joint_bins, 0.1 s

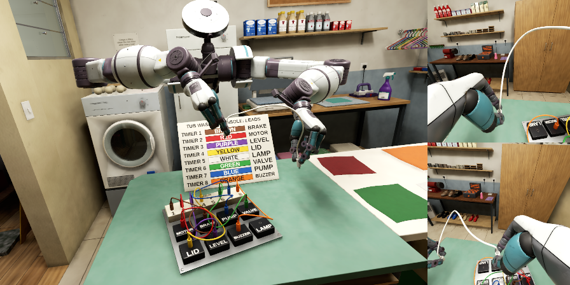R joints 115 43 -91 105 64 -58 89, 786 -33 330, 6 46 -88, 99 -15 0, 0, tips 22 43 153, 24 69 155, 9 56 79. L joints 101 56 -89 109 41 -56 100, 802 200 216, 27 -40 -88, -91 -39 -10, 0, tips 20 -44 152, 24 -71 154, 9 -56 79. Torso joints 512. Base. Camera 1442 -127 536, -93 8 -35, 11 99 -7

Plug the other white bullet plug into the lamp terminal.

123 136 128 125 136 140 112 0 128 128 128 128 128 128 128 128 128 128 119 128 121 132 132 125 0 128 128 128 128 128 128 128 128 128 128 128 128 128
